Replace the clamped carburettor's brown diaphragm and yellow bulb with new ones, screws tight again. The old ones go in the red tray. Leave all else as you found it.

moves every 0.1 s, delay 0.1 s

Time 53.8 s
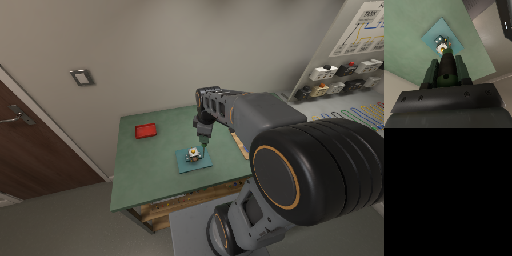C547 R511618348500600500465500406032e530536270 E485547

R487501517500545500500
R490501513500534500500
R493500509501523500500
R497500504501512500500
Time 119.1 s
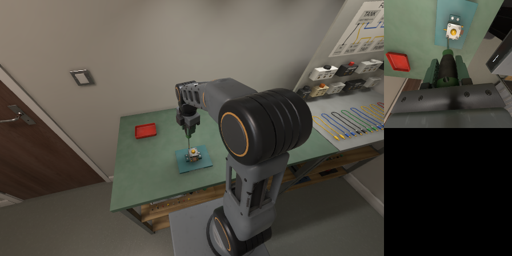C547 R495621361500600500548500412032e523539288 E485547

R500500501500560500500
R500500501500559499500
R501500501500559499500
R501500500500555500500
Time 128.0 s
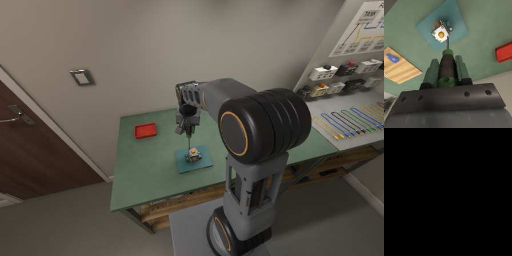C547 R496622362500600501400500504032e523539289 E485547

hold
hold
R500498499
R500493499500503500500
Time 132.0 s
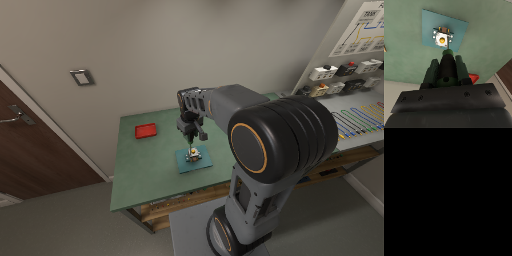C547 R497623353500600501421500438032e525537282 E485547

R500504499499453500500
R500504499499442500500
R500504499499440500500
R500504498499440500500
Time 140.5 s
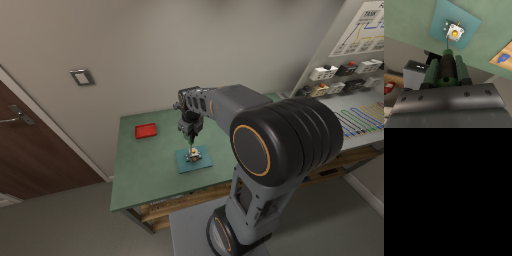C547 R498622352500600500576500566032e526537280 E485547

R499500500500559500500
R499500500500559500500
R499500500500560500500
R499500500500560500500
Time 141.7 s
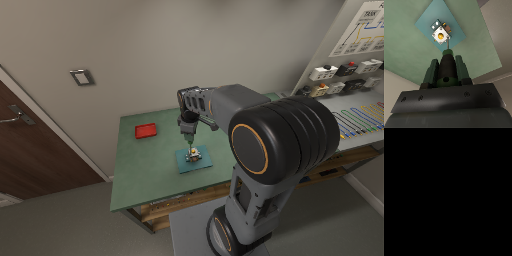C547 R497622353500600500463500407032e526537281 E485547

R500502500500535500500
R500505500500513500500
hold
hold
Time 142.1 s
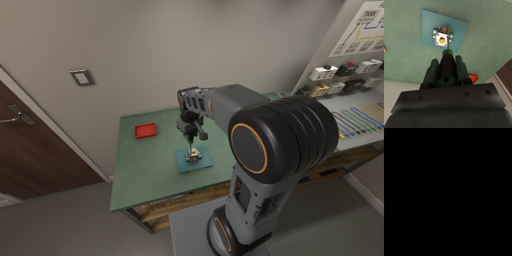C547 R497622353500600500421500439032e525537282 E485547

hold
R500503499499475500500
R500503499499450500500
R500503499499440500500
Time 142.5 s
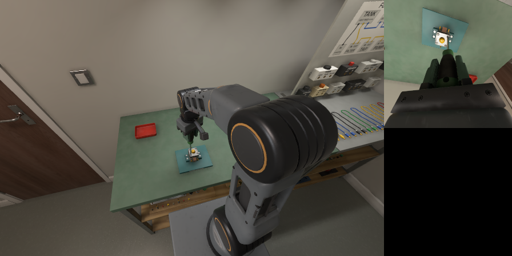C547 R497623353500600500430500429032e525537282 E485547

R500503499499440500500
R501503499499440500500
R501503498499439500500
R501503499499439500500
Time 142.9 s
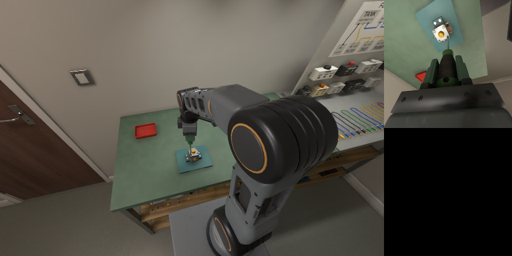C547 R497623353500600500510500400032e526537281 E485547

R501503499499439500500
R501503499499440500500
R501503499500440500500
R501503499500439500500
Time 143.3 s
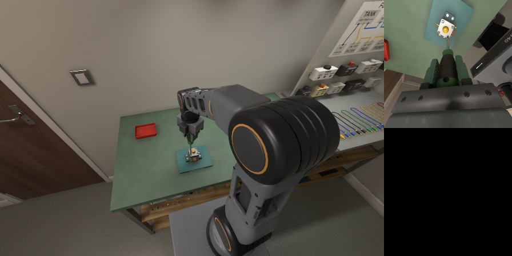C547 R497622352500600500583500445032e526537281 E485547

R501503500499439500500
R501503500499440500500
R501503500500440500500
R501503500500439500500
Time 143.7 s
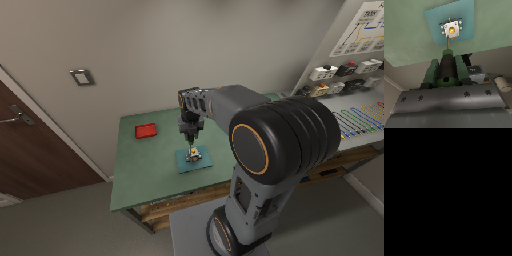C547 R498622352500600500595500530032e526537281 E485547

R501503500500439500500
R501503501499439500500
R501503500500439500500
R500503500500440500500
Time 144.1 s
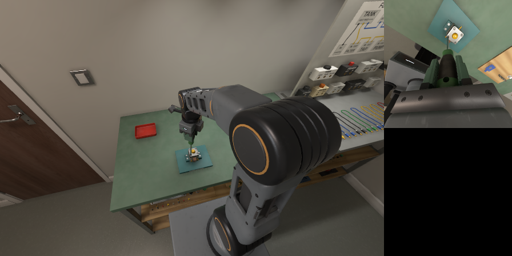C547 R498622353500600500537500593032e526537281 E485547

R500503500500440500500
R500503501499439500500
R500502501499443500500
R500500500500464500500
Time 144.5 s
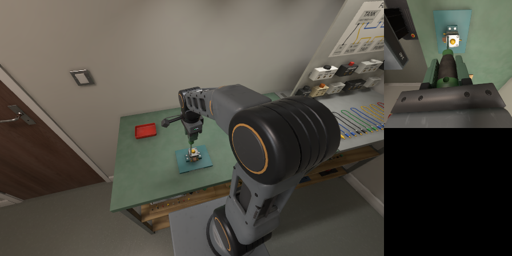C547 R498622353499600500451500587032e526537281 E485547

R500498499500490499500
R500497499500521499500
R501498499500546500500
R501499499500557500500
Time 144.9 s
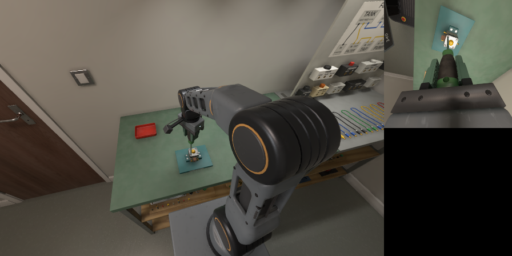C547 R498622353500600500437500578032e526537281 E485547

R500500499500559500500
R499500499500559500500
R500500499500560500500
R500500500500560500500
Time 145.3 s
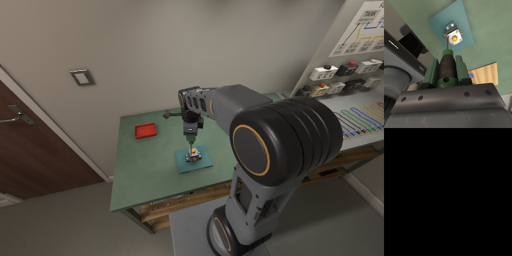C547 R498622352500600500518500598032e526537280 E485547

R500499500500559499500
R499499499500559499500
R499500499500560500500
R499500500500560500500
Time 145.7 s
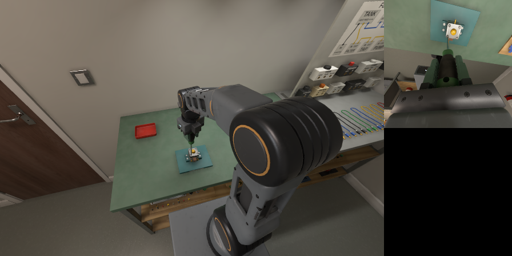C547 R498622352501600500588499548032e526537280 E485547

R499500500500559500500
R499500500500559500500
R500500500501559500500
R500500501500560500500
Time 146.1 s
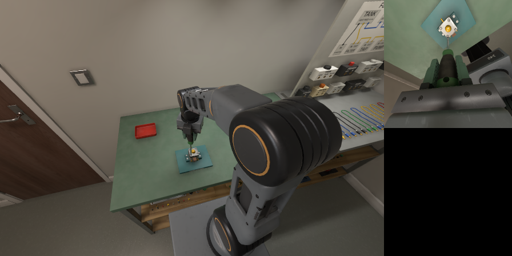C547 R497622352500600500592500462032e526537281 E485547

R499500501500560500500
R499500501500559500500
R500499501500559500500
R500499501500560500500
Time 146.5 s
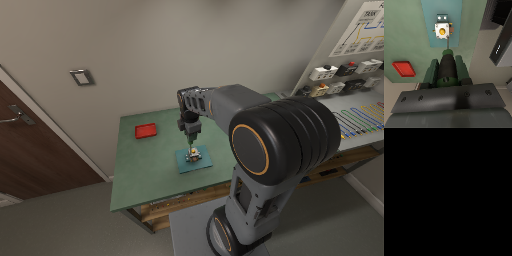C547 R497622352500600500529500404032e526537281 E485547

R500500501500560499500
R500500501500559499500
R501500501500555500500
R501502500501535500500
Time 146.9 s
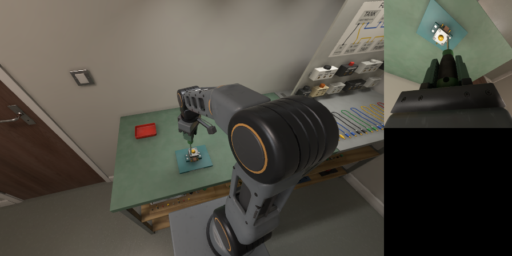C547 R497622353500600500443500418032e526537281 E485547

R500505500
R500504500500502499500
R500504500
hold
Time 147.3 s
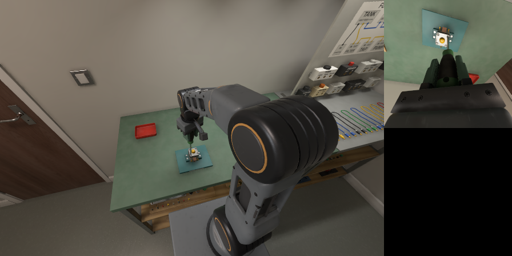C547 R497622353500600501421500439032e526537282 E485547

hold
R500503499499475500500
R500503499499450500500
R500503499499440500500
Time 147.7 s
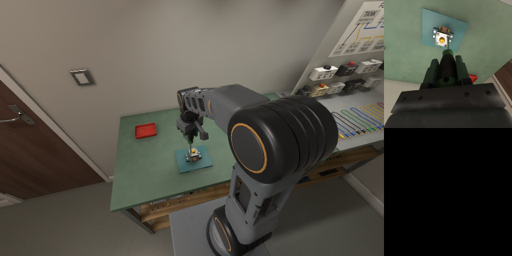C547 R497622353500600500429500429032e526537282 E485547

R500503499499439500500
R500503499499439500500
R501503498499440500500
R501503498500440500500
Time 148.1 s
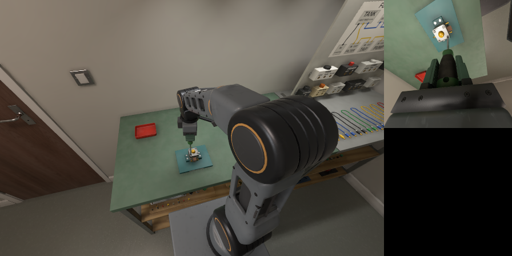C547 R497622353500600500510500401032e526537281 E485547

R501503499499439500500
R501503499499439500500
R501503499499439500500
R501503499500439500500
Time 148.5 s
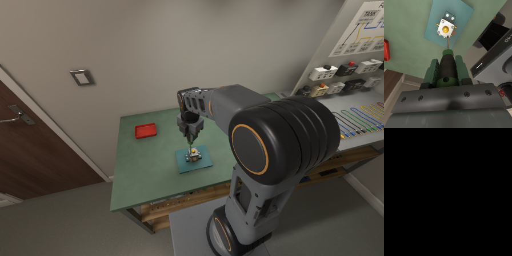C547 R497622352500600500583500445032e526537281 E485547

R501503500499440500500
R501503500499440500500
R501503500500439500500
R501503500500439500500
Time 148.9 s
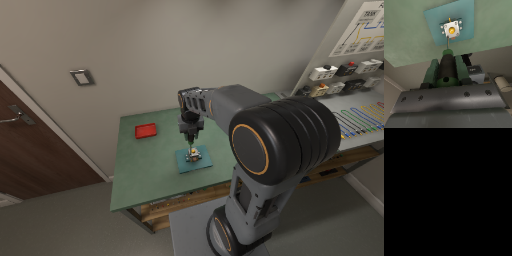C547 R498622352500600500595500530032e526537281 E485547

R501503500500439500500
R501503501500439500500
R500503500500440500500
R500503501500440499500
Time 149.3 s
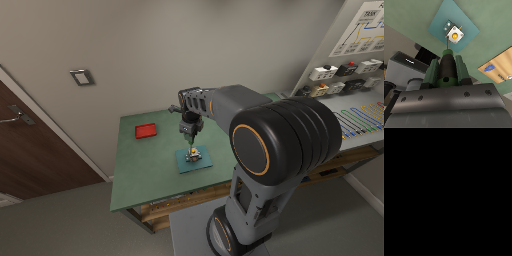C547 R498622352499600500536500593032e526537281 E485547

R500503501500439500500
R500503501499439500500
R500503500500443500500
R500500500500464500500
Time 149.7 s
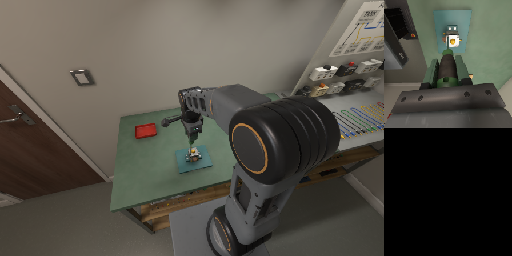C547 R498622353500600500451500587032e526537281 E485547

R500498500500490500500
R500497500500522499500
R500498499500546499500
R500499499500557500500
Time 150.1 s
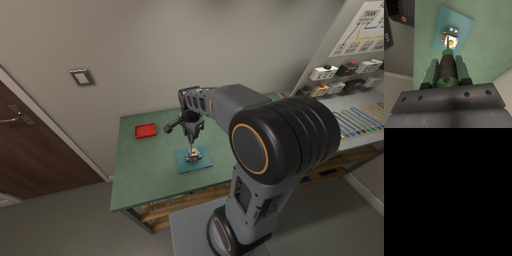C547 R498622353500600500437500578032e526537281 E485547

R500500499500559500500
R500500499500559500500
R500500499500559500500
R500500499500560500500
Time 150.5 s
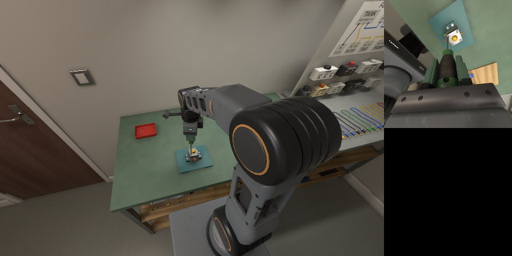C547 R498622352500600500518500598032e526537281 E485547

R500500499500560500500
R499499499500559500500
R499499500500559499500
R499500500500559499500
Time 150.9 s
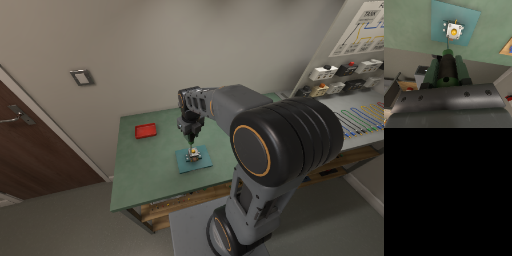C547 R498622352500600500588500547032e526537280 E485547

R499500500500560500500
R500500500500560500500
R500500500500559500500
R499500501500559500500
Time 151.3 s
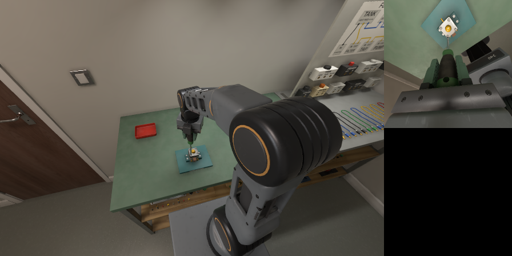C547 R497622352500600500592500461032e526537281 E485547

R499500501500560500500
R500500501500560500500
R500500501500559499500
R500500501500559499500
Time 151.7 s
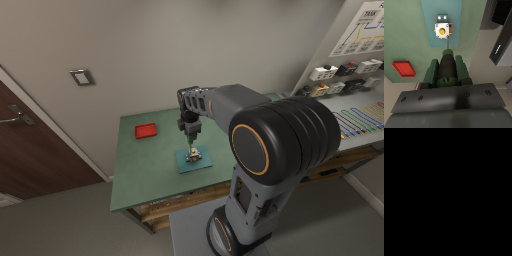C547 R497622352500600500528500404032e526537281 E485547

R500500500500559500500
R500500500501560500500
R501500500500556500500
R500502501500535500500
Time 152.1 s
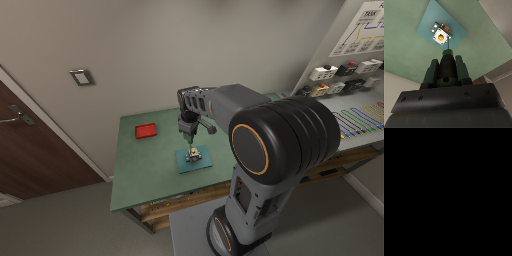C547 R497622353500600500443500418032e526537281 E485547

R500504500
R500504499
R500504500499500500500
R500504500
